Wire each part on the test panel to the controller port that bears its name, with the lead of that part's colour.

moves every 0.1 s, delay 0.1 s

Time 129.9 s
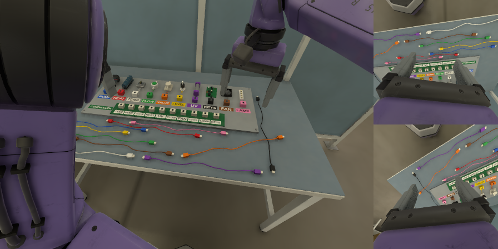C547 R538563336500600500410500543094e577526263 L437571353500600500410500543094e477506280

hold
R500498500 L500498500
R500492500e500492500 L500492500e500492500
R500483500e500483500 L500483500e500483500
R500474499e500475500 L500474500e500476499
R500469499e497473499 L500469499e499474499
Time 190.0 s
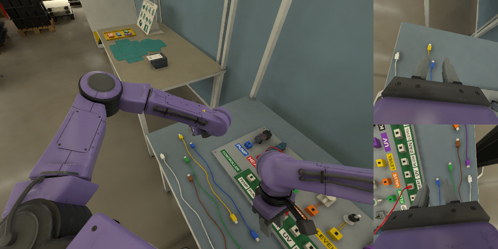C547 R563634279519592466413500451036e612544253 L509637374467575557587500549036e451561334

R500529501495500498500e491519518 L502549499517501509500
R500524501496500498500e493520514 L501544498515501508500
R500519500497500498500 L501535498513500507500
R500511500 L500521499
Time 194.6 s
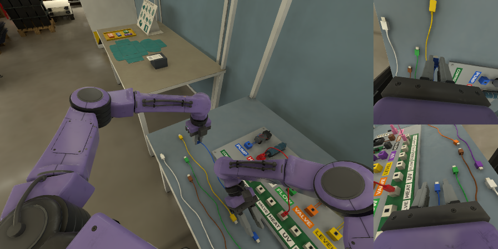C547 R561660282542550424413500451036e577572280 L514649366500600500588500547015e439571334

hold
R503507495499499500490
R504514491499498499500e503512499
R505518491
R503516493
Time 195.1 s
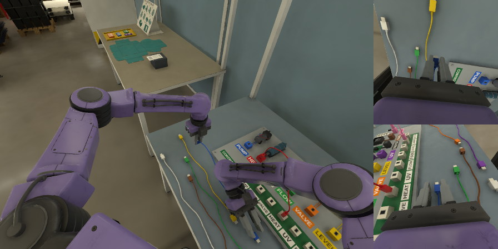C547 R562663280543549425413500450026e577573280 L514649366500600500588500547015e439571334

R502511497500499500500
R500508498
R500504500
hold
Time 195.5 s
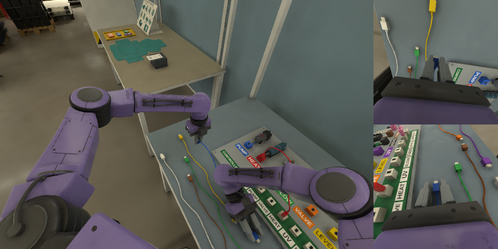C547 R563667279544549425414500449026e577577280 L514649366500600500588500547015e439571334

hold
hold
R500501500501500500474
hold
hold
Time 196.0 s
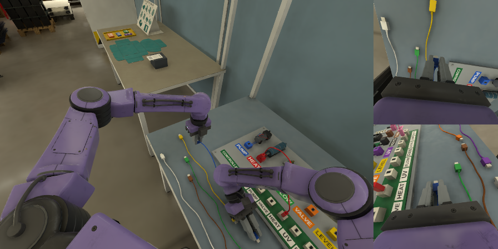C547 R563667279544549425414500449015e577577280 L514649366500600500588500547015e439571334

hold
hold
hold
R500493503506500503500 L500491500
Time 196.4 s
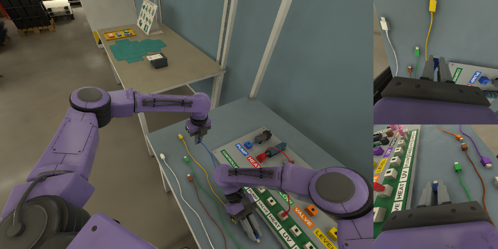C547 R562667279544549425414500449015e577577280 L514649366500600500588500547015e439571334

R498484506511500506500 L500482500
R496474508516500509500e532465490 L500472500
R494470509518500511500e534462486 L499468500
R493468510519500511500e534461482 L498465502499500500500
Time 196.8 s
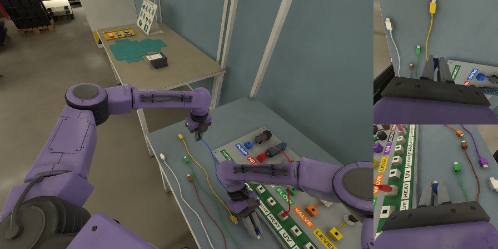C547 R562661281540562433414500449015e583570278 L514642366500600500588500547015e438568334

R492468512519500511500e531465480 L495465505498499499500
R488468514518499512500 L490467510496497497500
R484468518518499512500 L485470514495496496500
R479469521518498513500 L482473517494495495500
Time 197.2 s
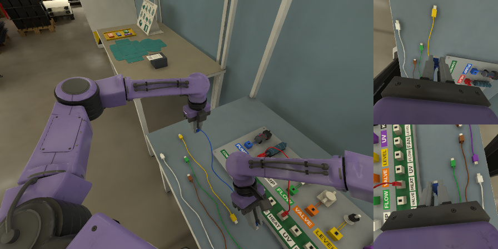C547 R558649285529582451414500449015e595557272 L511629369502600497587499549015e436563333

R475469524518497513500e515484485 L480477519493495495500e488499497
R472470526518496513500e512488488 L478479520492494495500e490501497
R469470528518496513500e509491491 L478481521492494495500e492501497
R467470531517496513500e505494494 L477483522492494494500e493500498
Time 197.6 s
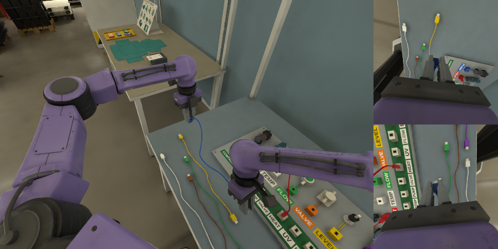C547 R549638294516594472417498445015e601550266 L504621375509599489583498555015e431563332

R464470532517495514500e502497497 L477484522493494494500e495500499
R462471534517495514500e500499499 L476485522492493494500e497501500
R460471535517494514500e498501502 L476485523492493494500
R458471537517494514500e495503505 L477485523492493494500
